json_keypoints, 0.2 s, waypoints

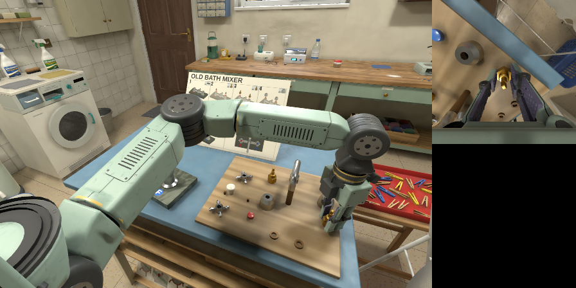R 638 -371 42, 0 0 -100, -80 -59 0, 25. Base. Camera 216 -256 508, 76 35 -56, 40 -92 -4
{"arm": {"points": [637.6, -370.8, 161.7, 655.8, -357.2, 41.7, 619.3, -384.2, 41.7]}, "base": [0.0, 0.0, 0.000]}

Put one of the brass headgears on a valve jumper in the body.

{"arm": {"points": [637.6, -370.8, 178.7, 645.6, -364.8, 58.7, 629.5, -376.6, 58.7]}, "base": [-0.2, 0.2, 0.000]}
